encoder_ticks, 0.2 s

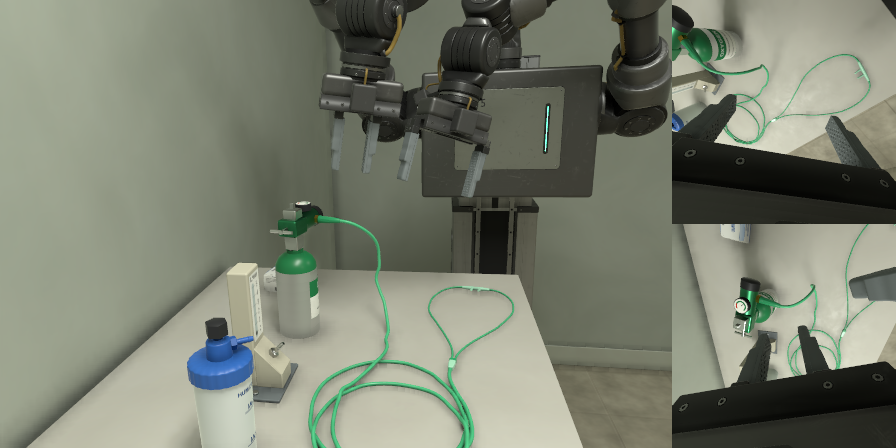R joints 141 15 -136 91 -73 44 134, 541 -263 1114, -1 -17 -99, -27 95 -16, 34. L joints 137 -12 -112 96 -43 24 -123, 455 -141 1069, 22 -24 -95, -45 83 -32, 110. Torso joints 668. Camera 1290 -132 1229, -94 -20 -26, -19 98 -4
3647,2221,495,3084,1219,2545,3570,34,3602,1913,777,3138,1556,2322,653,110,668

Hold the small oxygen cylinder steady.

3642,2204,488,3097,1219,2530,3539,34,3571,1913,793,3180,1558,2210,765,110,668
